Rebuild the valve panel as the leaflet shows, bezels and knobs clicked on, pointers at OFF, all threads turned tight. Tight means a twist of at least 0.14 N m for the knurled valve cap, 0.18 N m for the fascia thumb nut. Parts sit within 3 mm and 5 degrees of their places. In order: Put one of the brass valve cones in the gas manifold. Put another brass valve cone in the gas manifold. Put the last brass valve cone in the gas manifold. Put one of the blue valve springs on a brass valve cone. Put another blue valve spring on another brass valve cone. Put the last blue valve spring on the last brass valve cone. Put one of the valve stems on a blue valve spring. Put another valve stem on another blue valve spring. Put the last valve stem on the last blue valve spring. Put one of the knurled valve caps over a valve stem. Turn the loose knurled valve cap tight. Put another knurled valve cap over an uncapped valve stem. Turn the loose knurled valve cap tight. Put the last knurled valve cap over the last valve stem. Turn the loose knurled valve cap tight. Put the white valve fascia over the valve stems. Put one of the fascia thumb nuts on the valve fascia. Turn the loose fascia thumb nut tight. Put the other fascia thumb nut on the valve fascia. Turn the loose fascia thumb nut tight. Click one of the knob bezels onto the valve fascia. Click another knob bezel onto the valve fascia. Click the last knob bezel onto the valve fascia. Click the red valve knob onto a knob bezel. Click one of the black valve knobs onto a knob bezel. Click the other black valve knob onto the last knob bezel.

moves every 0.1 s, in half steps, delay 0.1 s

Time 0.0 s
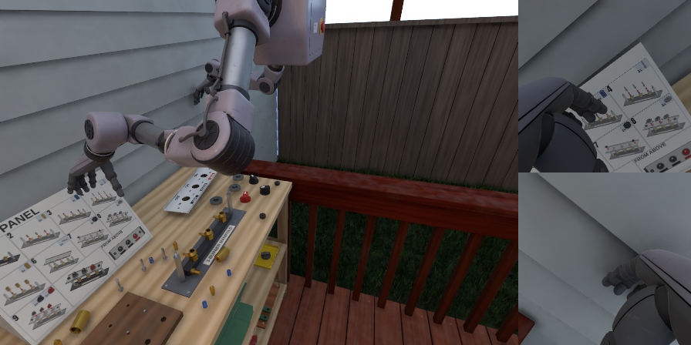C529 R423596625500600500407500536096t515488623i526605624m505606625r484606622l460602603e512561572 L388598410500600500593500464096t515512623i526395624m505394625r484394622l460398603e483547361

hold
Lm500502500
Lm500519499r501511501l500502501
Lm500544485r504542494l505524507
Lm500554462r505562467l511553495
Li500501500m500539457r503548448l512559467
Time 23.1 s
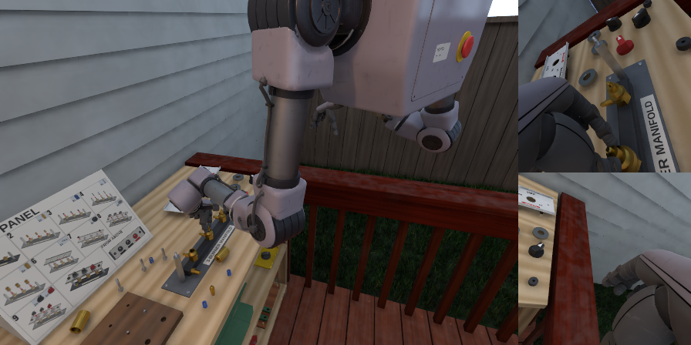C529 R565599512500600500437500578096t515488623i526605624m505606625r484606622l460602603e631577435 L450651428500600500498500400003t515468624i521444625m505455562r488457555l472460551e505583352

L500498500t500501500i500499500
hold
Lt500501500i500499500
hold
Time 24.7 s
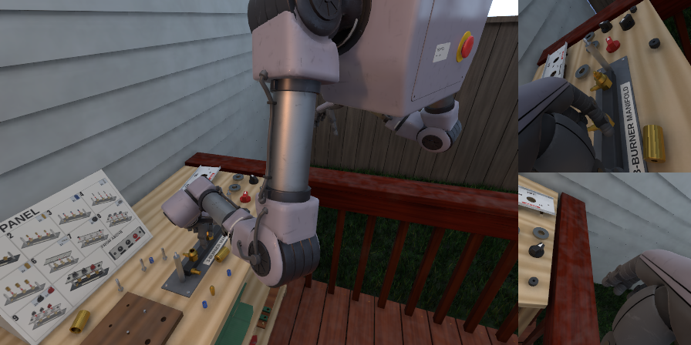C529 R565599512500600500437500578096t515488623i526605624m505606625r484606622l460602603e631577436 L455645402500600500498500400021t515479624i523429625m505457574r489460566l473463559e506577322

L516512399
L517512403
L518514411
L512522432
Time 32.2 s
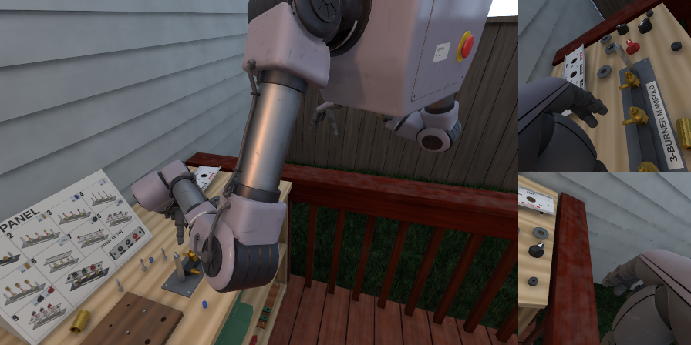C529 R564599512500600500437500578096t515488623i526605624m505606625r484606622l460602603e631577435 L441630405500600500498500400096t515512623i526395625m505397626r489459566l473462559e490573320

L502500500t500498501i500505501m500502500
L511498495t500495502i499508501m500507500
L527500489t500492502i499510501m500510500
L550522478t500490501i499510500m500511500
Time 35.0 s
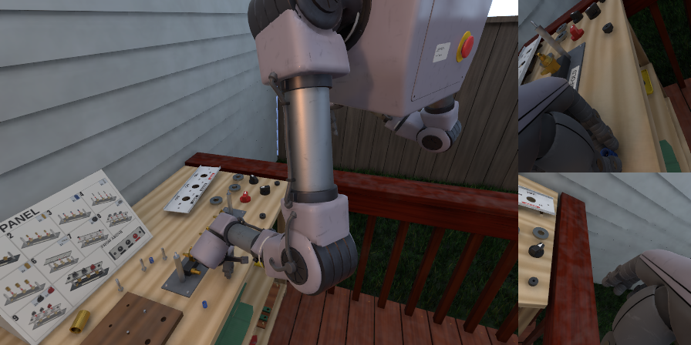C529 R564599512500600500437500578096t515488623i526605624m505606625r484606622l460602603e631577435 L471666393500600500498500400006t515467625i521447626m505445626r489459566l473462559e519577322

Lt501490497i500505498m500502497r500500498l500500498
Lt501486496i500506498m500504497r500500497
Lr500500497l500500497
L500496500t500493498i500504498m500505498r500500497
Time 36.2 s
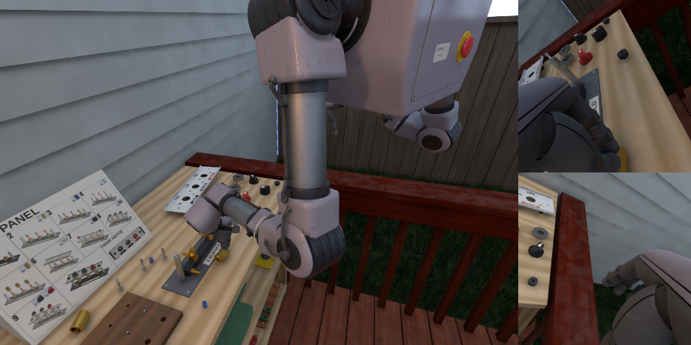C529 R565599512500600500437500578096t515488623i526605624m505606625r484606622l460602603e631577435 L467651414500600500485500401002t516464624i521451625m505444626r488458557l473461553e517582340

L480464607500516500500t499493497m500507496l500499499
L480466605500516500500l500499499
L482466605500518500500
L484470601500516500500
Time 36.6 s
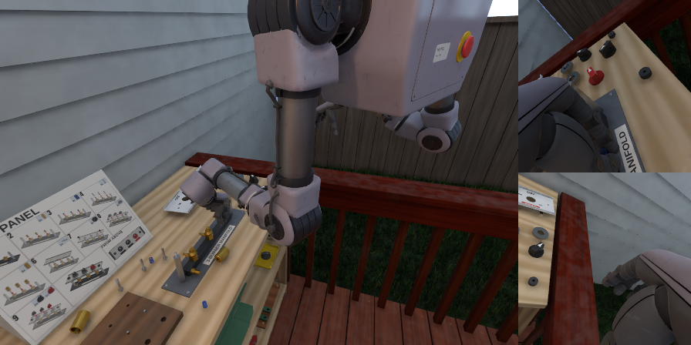C529 R565599512500600500437500578096t515488623i526605624m505606625r484606622l460602603e631577435 L464645433500600500475500403002t515465623i521451625m505445625r488457556l472460551e512583356

L487488578500514500500t500492498
L490508550500512500500
L497512523t500491498
Li500501499m500508496
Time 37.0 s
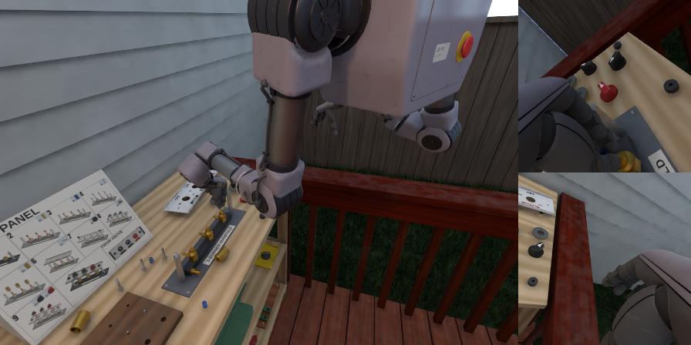C529 R564599512500600500437500578096t515488623i526605624m505606625r484606622l460602603e631577435 L461643450500600500464500407002t515465624i521451625m505444625r488457556l472460551e506581374

hold
Lt500491497
hold
hold
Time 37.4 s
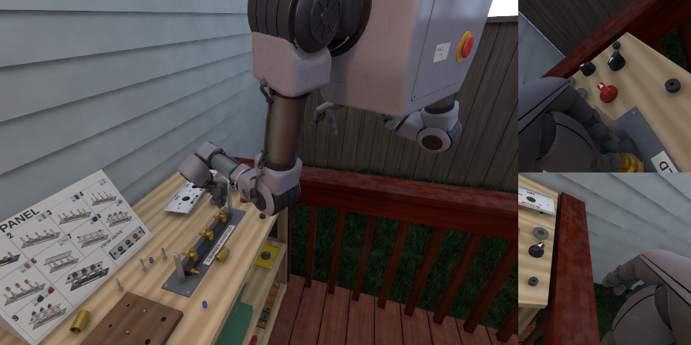C529 R564599512500600500437500578096t515488623i526605624m505606625r484606622l460602603e631577435 L461643450500600500464500407002t515464624i521451624m505444625r488457556l472460551e506581374

L500504500
L500508500
L500510502
L502512502
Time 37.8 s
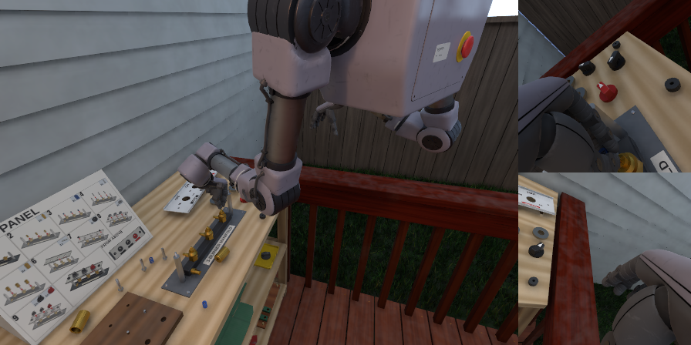C529 R565599512500600500437500578096t515488623i526605624m505606625r484606622l460602603e631577435 L461644450500600500464500407002t515464624i521451625m505444625r488457556l472460551e506581374

L502512502
L502512500
L500512500
L498512500
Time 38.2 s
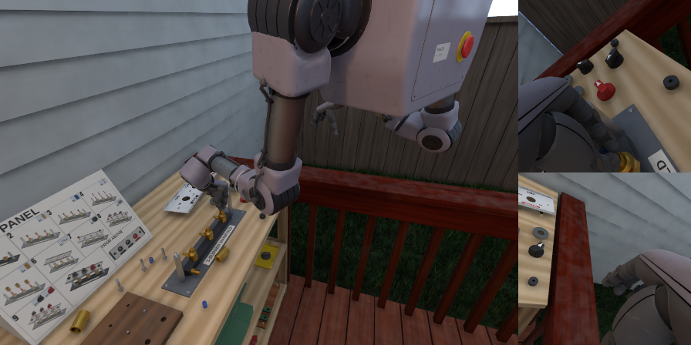C529 R565599512500600500437500578096t515488623i526605624m505606625r484606622l460602603e631577435 L461647451500600500464500407002t515464624i521451625m505444625r488457556l472460551e505581375

hold
hold
hold
hold
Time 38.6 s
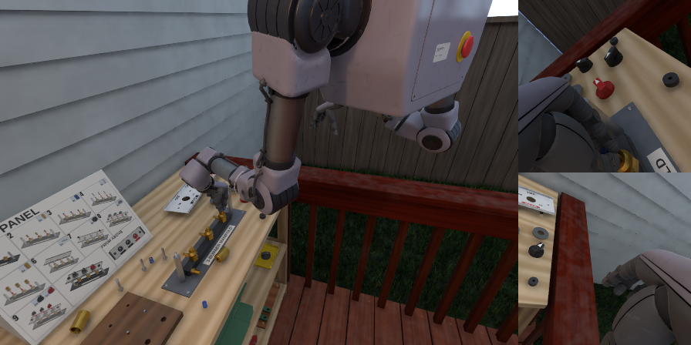C529 R564599512500600500437500578096t515488623i526605624m505606625r484606622l460602603e631577435 L461648451500600500464500407002t515464624i521451624m505444625r488457556l472460551e505581375

hold
hold
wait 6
Lm500509495
hold
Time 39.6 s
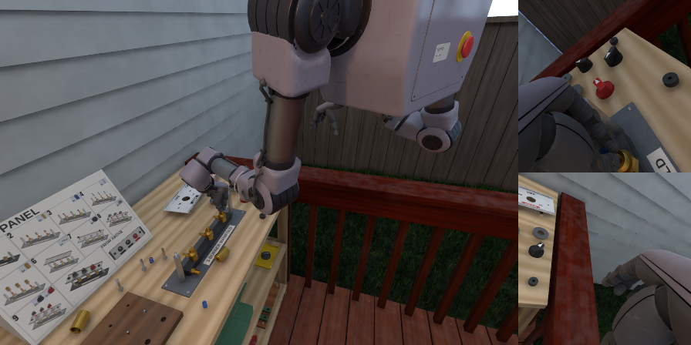C529 R565599512500600500437500578096t515488623i526605624m505606625r484606622l460602603e631577435 L461648451500600500464500407002t515464624i521451624m505444625r488457556l472460551e505581375

hold
Lt500496499i500500501m500504498
L500498500t500499500i500499500m500500501
Lt500501500m500499500
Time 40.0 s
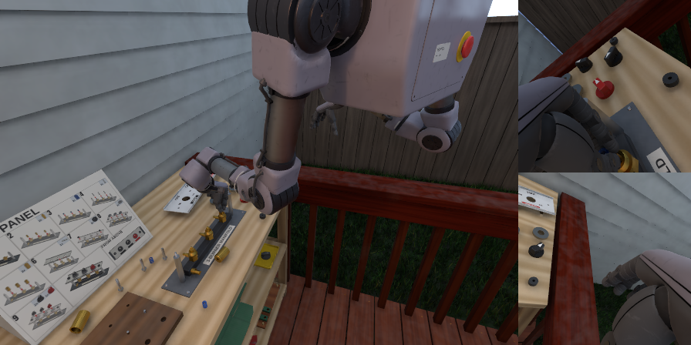C529 R565599512500600500437500578096t515488623i526605624m505606625r484606622l460602603e631577435 L461648451500600500464500407003t515465624i521450625m505444625r488457556l472460551e505581375

hold
Lt500501500i500498500m500500499
Lt500501500i500498500m500499500
L500498500t500505500i501493500m500494500r500500501l500500501
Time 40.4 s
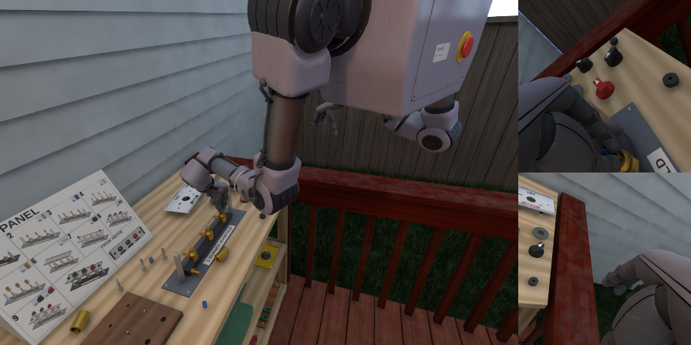C529 R565599512500600500437500578096t515488623i526605624m505606625r484606622l460602603e631577435 L461648451500600500464500407006t515466624i521449624m505442625r488457556l472460551e505581375

L500496500t500509500i501486501m500490500r500501505l500501504
L500480500500498500500t500511500i502483501m500489500r500503506l500501504
L500456500500494500500i501487501r500502507l500501505
L478458482500484500500r500501505l500501504
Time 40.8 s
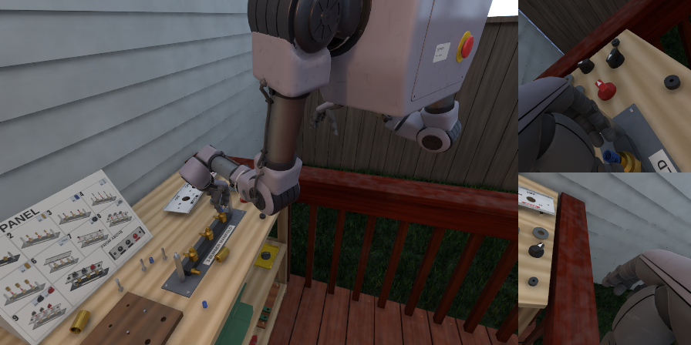C529 R564599512500600500437500578096t515488623i526605624m505606625r484606622l460602603e631577435 L461643451500600500465500406031t515477624i522432625m505430625r489460562l473461555e506581374

L445482458500472500500t500501500l500501504
L420508437500466500500t500499501
L411518432500464500500r500500501
L414520434500466500500t500499500
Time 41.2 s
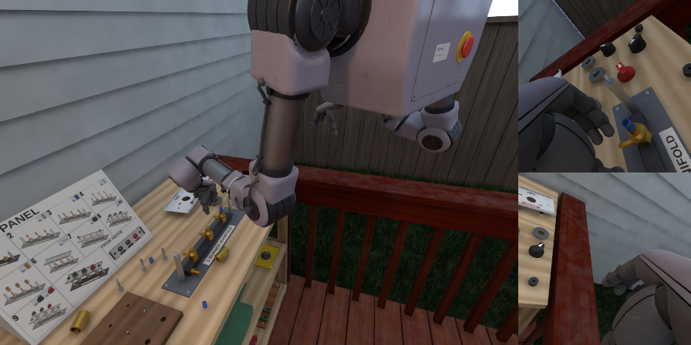C529 R564599512500600500437500578096t515488623i526605624m505606625r484606622l460602603e631577436 L449642442500600500483500401033t515478625i523430626m505429625r489460565l473462559e502582366

L414520434500466500500
L411520432500464500500
L413520432500464500500
L413518432500464502500
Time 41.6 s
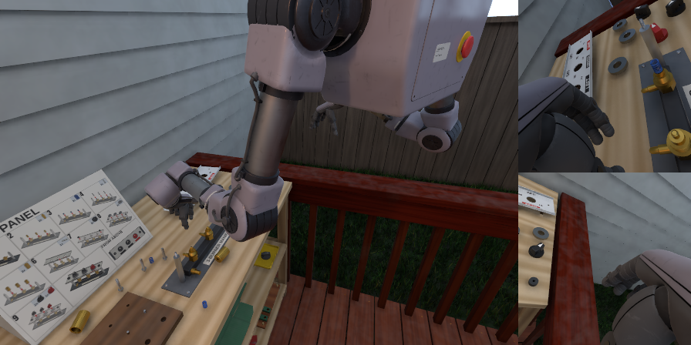C529 R565599512500600500437500578096t515488623i526605624m505606625r484606622l460602603e631577436 L429646427501600500511500401033t515477624i523430626m505429625r489460566l473462559e490580352

L414518434500464502500
L416518435500466500500
L414518434500466500500
L429524446498468502500
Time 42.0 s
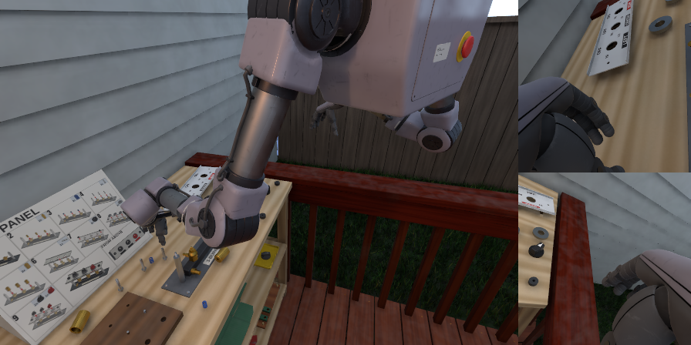C529 R565599512500600500437500578096t515488623i526605624m505606625r484606622l460602603e631577436 L414650415501600500533500405033t515477624i523430626m505429625r489460566l473462559e483578347

L453534463498472502500
L478532482500482500500
hold
hold
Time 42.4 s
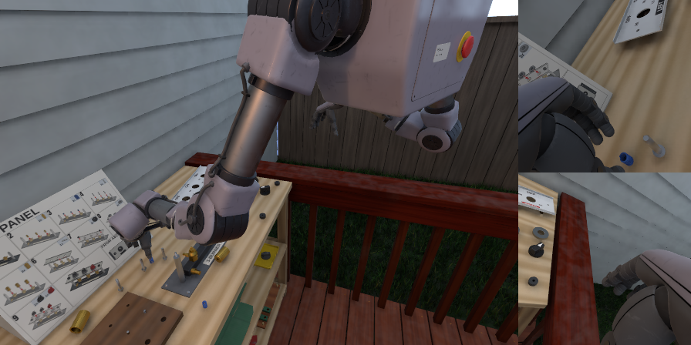C529 R565599512500600500437500578096t515488623i526605624m505606625r484606622l460602603e631577435 L405655408501600500548500412033t515477624i523430626m505429625r489460566l473462559e478576347

hold
hold
hold
L500518504t500498500i500503500m500502500
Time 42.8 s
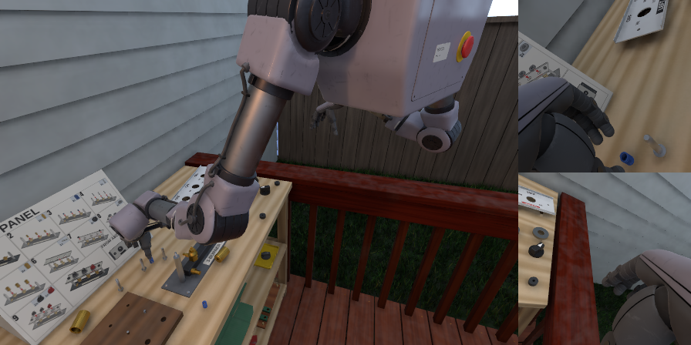C529 R564599512500600500437500578096t515488623i526605624m505606625r484606622l460602603e631577435 L405655408501600500548500412033t515477624i523430626m505429625r489460566l473462559e479576347

L501534506t500495500i499506500m500505500
L501538508i499506500m500505500
L498532504t500496500i499506500m500505500
L500530500t500496500i499506500m500505500
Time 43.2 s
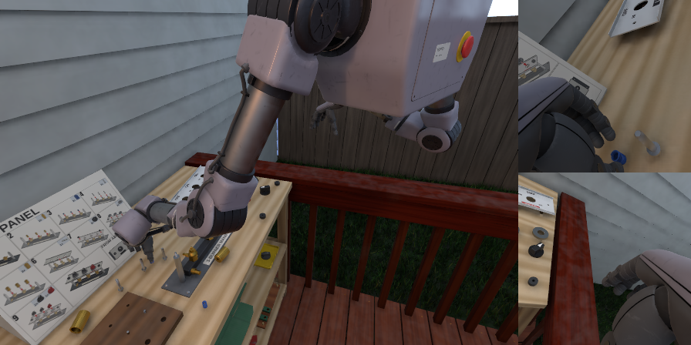C529 R564599512500600500437500578096t515488623i526605624m505606625r484606622l460602603e631577435 L405662409501600500548500412022t515472624i522436626m505435625r489460566l473462559e477576353

L500528500t500496500i499507500m500505500
L500518500t500496500i499507500m500506500
Lt500496500i499507499m500506500
Lt500496500i499507499m500506500
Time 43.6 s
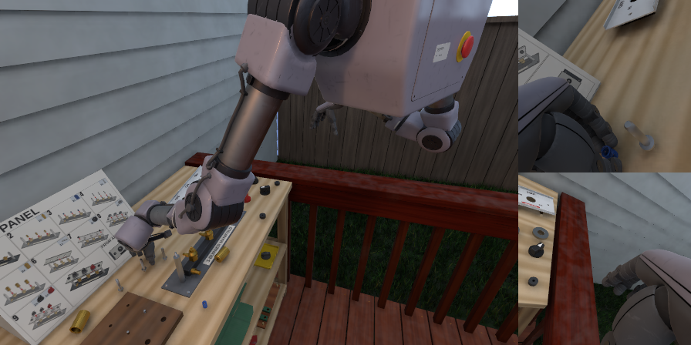C529 R564599512500600500437500578096t515488623i526605624m505606625r484606622l460602603e631577435 L405666409500600500548500412009t515467624i521445626m505442626r489460566l473462559e476575356

Lt500496500m500506500
Lt500498499i500501499m500501499
Lt500493498i500502499m500502498r500500499l500500499
Lt501489496i500503498m500504497r500500497l500500497
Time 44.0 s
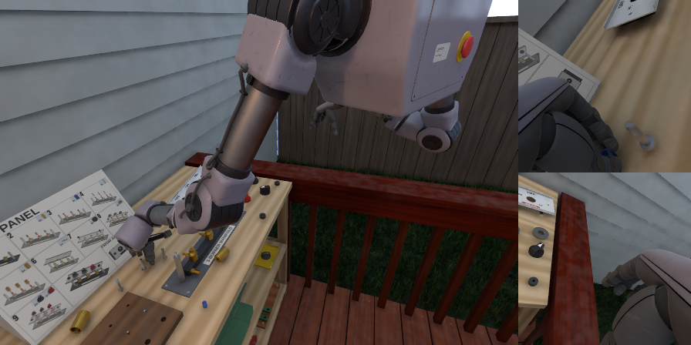C529 R565599512500600500437500578096t515488623i526605624m505606625r484606622l460602603e631577435 L405666409501600500548500412006t515466624i521447625m505444626r489460566l473462559e476575356

L500496500t501488496i500505498m500506497
L500474500r500500497l500500498
L502448500m500507497r500500497l500500498
L508422503500504500500r500500497l500500498
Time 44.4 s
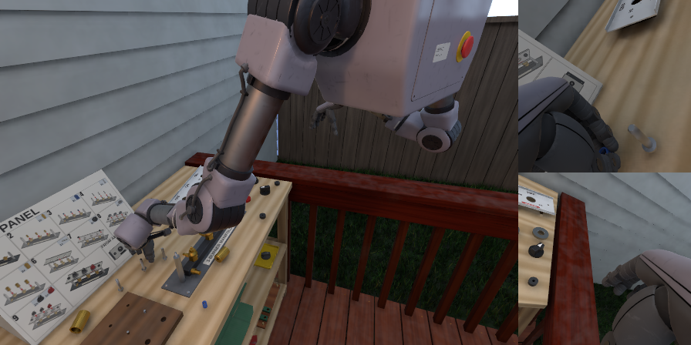C529 R565599512500600500437500578096t515488623i526605624m505606625r484606622l460602603e631577436 L405661409500600500548500412003t516464624i521449624m505444625r489460562l473462556e478576352

L521412508500506500500r500500497l500500498
L549428520500508500500
L580456533500510500500r500499497l500499498
L602476542500510500500
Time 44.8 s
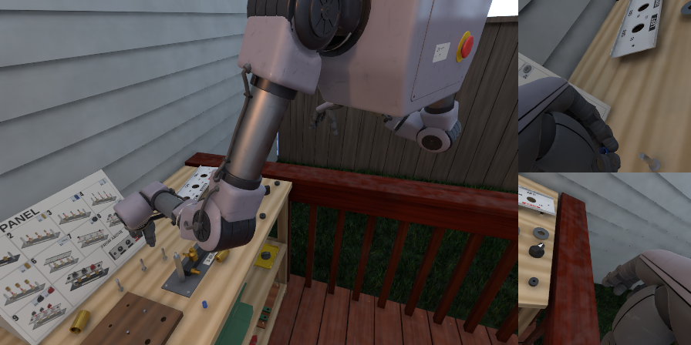C529 R564599512500600500437500578096t515488623i526605624m505606625r484606622l460602603e631577436 L414647412500600500543500410003t516464623i521449624m505444626r489460558l473462554e485578343

L604480542500508500500
L602480542500508498500t500491498r500499499l500499498
L602482542502508498500
L600482543502510500500
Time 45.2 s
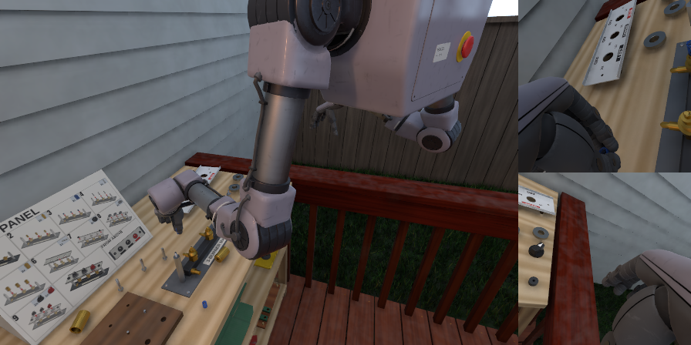C529 R564599512500600500437500578096t515488623i526605624m505606625r484606622l460602603e631577435 L435642421500600500538500407003t515464624i521449624m505444626r488458556l472461551e502582345

L597486539500510500500r500499499l500499499
L572502530500508498500
L545516519500506498500
L521516508
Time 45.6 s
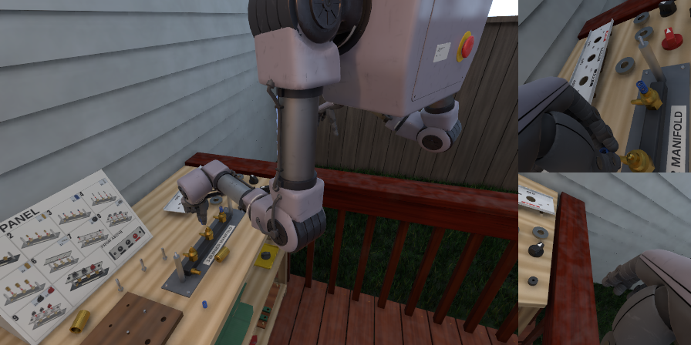C529 R565599512500600500437500578096t515488623i526605624m505606625r484606622l460602603e631577435 L450642427500600500533500406003t515464624i521449624m505444626r488457556l472460550e514583349

hold
hold
hold
hold
L500502500
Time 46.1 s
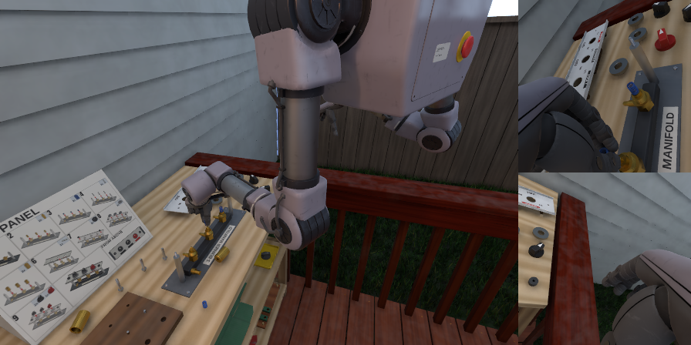C529 R565599512500600500437500578096t515488623i526605624m505606625r484606622l460602603e631577435 L452643428500600500532500405003t515464624i521449624m505444626r488457556l472460550e516583351

L500506502
L502510502
L502512502
L502512502
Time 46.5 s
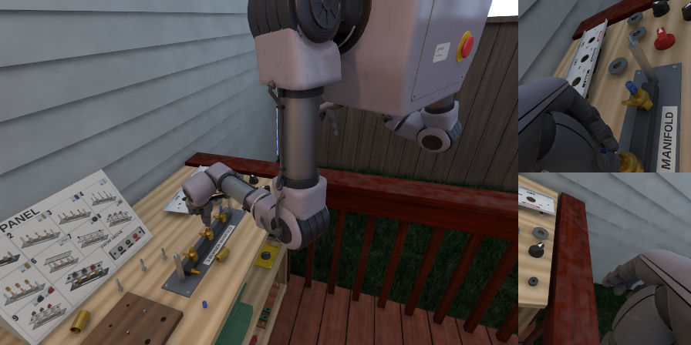C529 R565599512500600500437500578096t515488623i526605624m505606625r484606622l460602603e631577435 L452645428500600500532500405003t515464624i521449624m505444626r488457556l472460550e516583351

L500510502
L500512500
L500512500
L500510500
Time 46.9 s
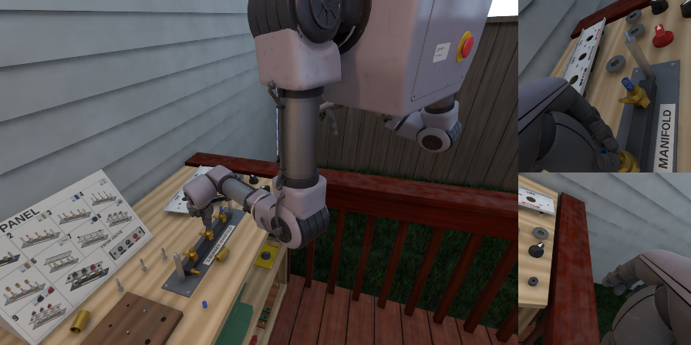C529 R565599512500600500437500578096t515488623i526605624m505606625r484606622l460602603e631577435 L452647428500600500532500405003t515464624i521449624m505444626r488457556l472460550e516583352

hold
hold
Lt499490496i500502499m500508496
hold
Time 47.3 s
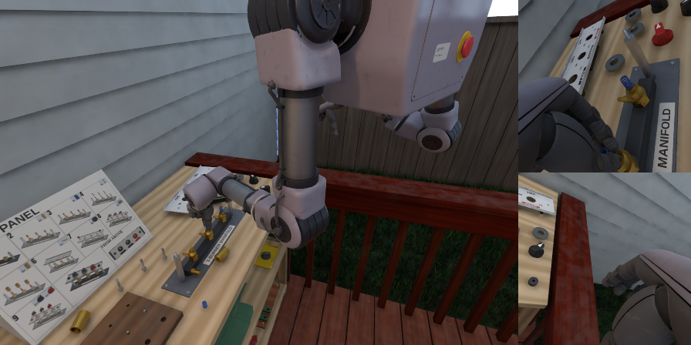C529 R564599512500600500437500578096t515488623i526605624m505606625r484606622l460602603e631577435 L452648428500600500532500405003t515464624i521449624m505444626r488457556l472460550e516583352

Lt500495499i500501500m500504498
L500498500t500500501i500501500m500500501
Lt500501500i500499500m500499500
hold
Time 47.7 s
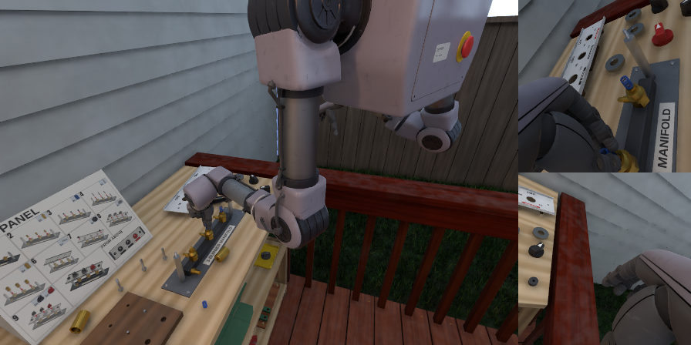C529 R564599512500600500437500578096t515488623i526605624m505606625r484606622l460602603e631577435 L452648428500600500532500405005t515466625i521448625m505443626r488457556l472460550e516583352

Lt500500499m500499499
Lt500501500i500498500m500499500
L500498500t500505500i501494500m500495500r500500501
L500496500t500508500i501488500m500491499r500502505l500501504
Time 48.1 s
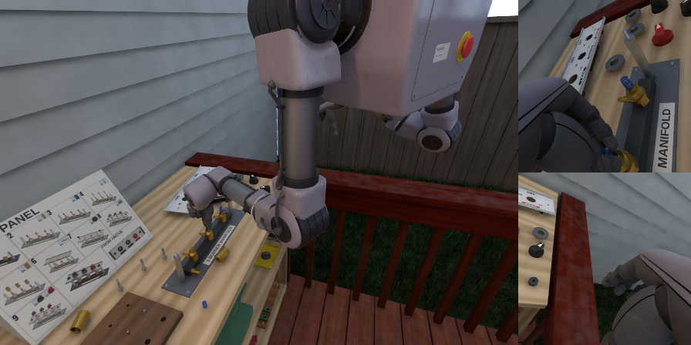C529 R565599512500600500437500578096t515488623i526605624m505606625r484606622l460602603e631577435 L452648428500600500532500405008t515467624i521446624m505442626r488457556l472460550e516583352

L500480498t500510500i501486501m500489500r500503506l500501505
L500456496500502500500t500508500i501488501m500492500r500502506l500501504
L501456472500504500500t500504500r500500505l500501504
L504484431500506500500t500501500r500500504l500501504
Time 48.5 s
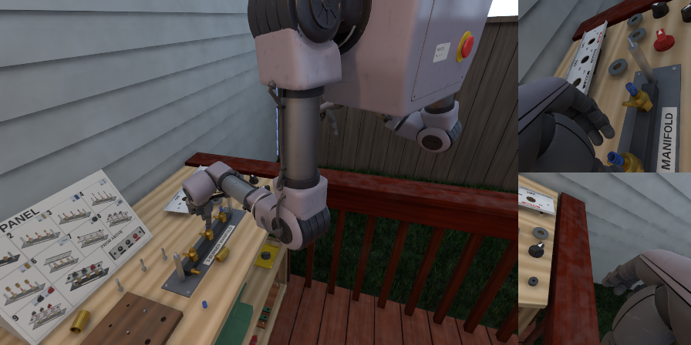C529 R564599512500600500437500578096t515488623i526605624m505606625r484606622l460602603e631577435 L452641426500600500531500405033t515478624i523430625m505430625r489460563l473461556e517583349

L508512396500508500500l500501503
L509522386500508500500l500501502
L509522386500508500500
L509522386500508500500
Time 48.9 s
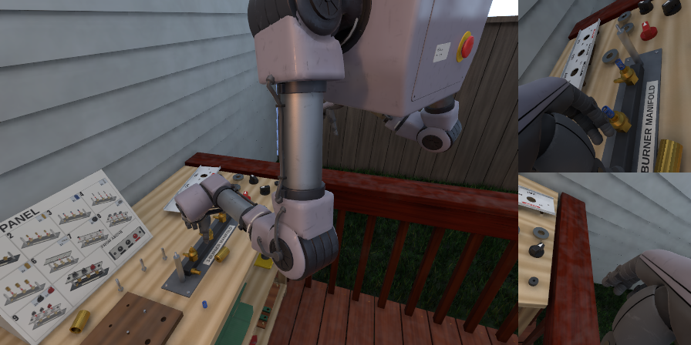C529 R565599512500600500437500578096t515488623i526605624m505606625r484606622l460602603e631577436 L454644405500600500526500403033t515478624i523429625m505429625r489460566l473462559e514578326

L508524384500508500500
L509524386500508500500
L509522386500508498500
L507522388500508500500
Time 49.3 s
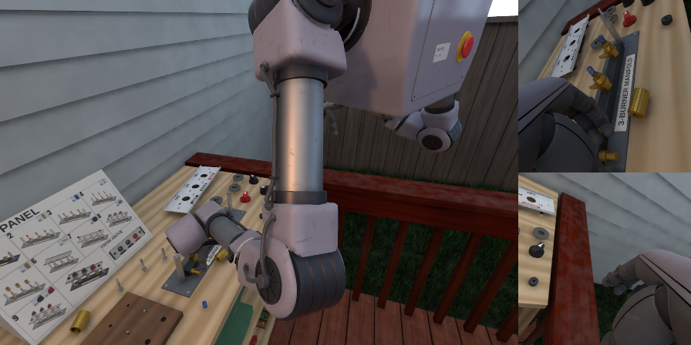C529 R564599512500600500437500578096t515488623i526605624m505606625r484606622l460602603e631577436 L455648384500600500521500402033t515478624i523429625m505429625r489460566l473463559e510570308

L507526405500508500500
L506536435500506500500
L504532463500504500500
L500518486
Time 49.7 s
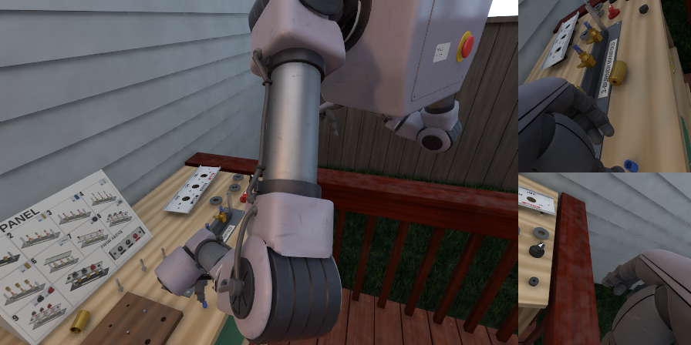C529 R564599512500600500437500578096t515488623i526605624m505606625r484606622l460602603e631577436 L456654367500600500516500401033t515478624i523429625m505429625r489460566l473463559e504559295

hold
hold
hold
L500516504t500497500i500504500m500504500
L501532506t500496500i499505500m500505500
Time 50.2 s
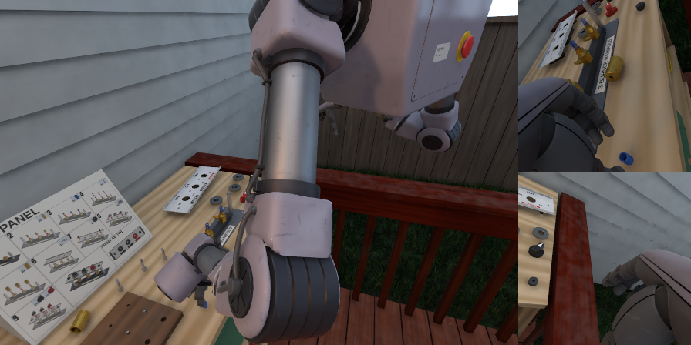C529 R564599512500600500437500578096t515488623i526605624m505606625r484606622l460602603e631577435 L456656366500600500515500401033t515477624i523430625m505430625r489460566l473463559e504559296

L501538508t500496500i499505500m500505500
L498534504t500496500i499506500m500505500
L498530500t500496500i499506500m500505500
L500528500i499506500m500505500
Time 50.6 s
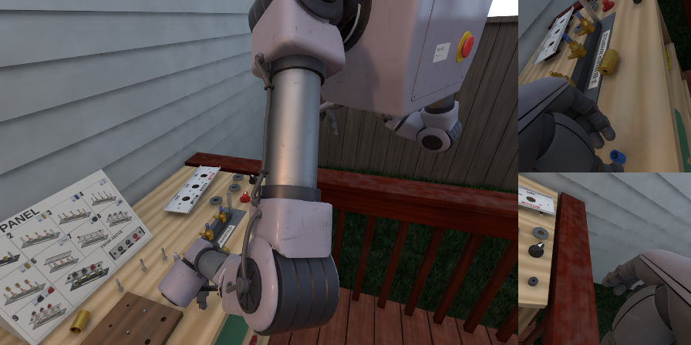C529 R564599512500600500437500578096t515488623i526605624m505606625r484606622l460602603e631577435 L456663367500600500515500401021t515472624i522437626m505436625r489460566l473463559e505564301

L500518500t500496500i499506500m500505500
Lt500496500i499506500m500505500
Lt500496501i499506500m500505500
Lt500496500i499506499m500506499
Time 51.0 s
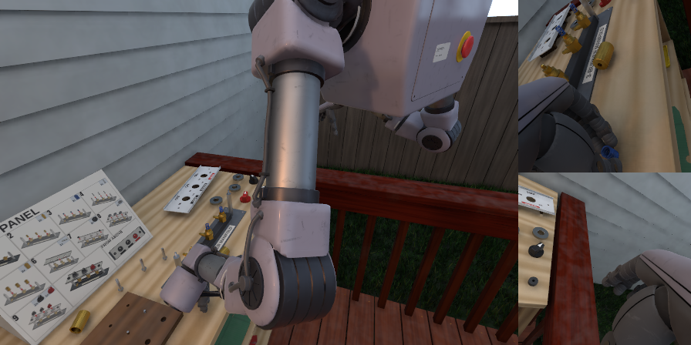C529 R564599512500600500437500578096t515488623i526605624m505606625r484606622l460602603e631577435 L456666367500600500515500401009t515468624i521444626m505443626r489460566l473463559e505565303

Lt500500499i500502499m500506500
Lt500495498i500503499m500501499
Lt501490497i500504498m500501498r500500499l500500499
L500496500t501489498i500505499m500501498r500500497l500500497
